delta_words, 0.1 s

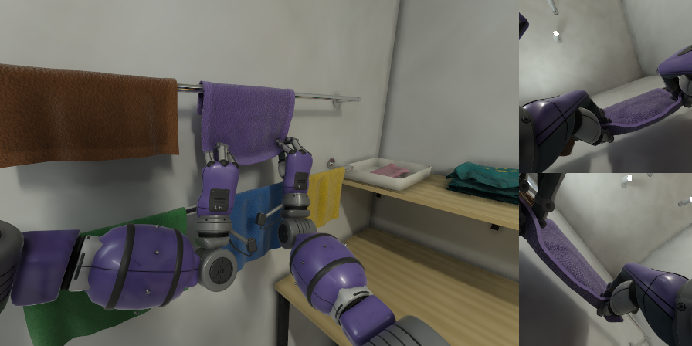R 56 78 576, -24 -47 85, 31 -87 -39, 0, tips 15 38 126, 24 50 126, 4 49 126, -10 43 56. L -83 81 468, -24 -47 85, -31 87 39, 0, tips 15 -39 126, 25 -50 126, 8 -52 126, -10 -43 56. Base. Head 0 15. Camera 1396, 0 26 97, 100 0 0

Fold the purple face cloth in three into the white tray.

R right 2 up 4 near 2 tipaway 0t502525491i498492497m501490494r500500500 L right 2 up 4 near 3 tipnear 1 tipright 1t501477492i496511496m497511494r500500500 B500500500 E500501
